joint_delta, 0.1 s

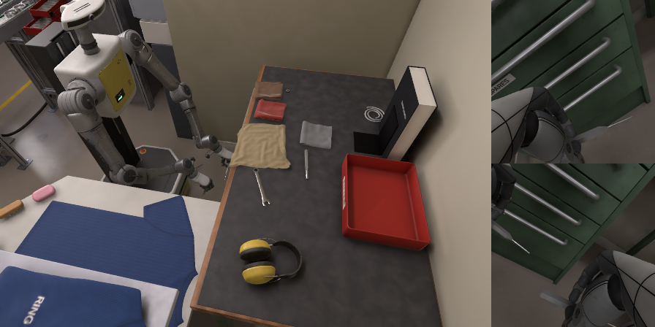R joints 14 16 -66 66 -22 -52 96, 498 -95 358, 0 3 -100, 98 -19 0, 0, tips 17 37 122, 20 60 123, 7 48 69, -11 46 62. L joints 29 15 -78 49 -11 -35 96, 588 99 349, 0 -2 -100, -100 0 0, 0, tips 18 -40 122, 19 -61 124, 7 -48 69, -11 -47 60. Torso joints 593. Base. Camera 924 -1001 1820, -12 61 -78, 98 18 -1

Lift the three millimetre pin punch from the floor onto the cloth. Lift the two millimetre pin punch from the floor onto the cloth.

R499500500501500499500500t500504499i501496498m500500501r500500500 L500499502499500501498500t499494498i501505498m500500499r500500500 T506 B500500500
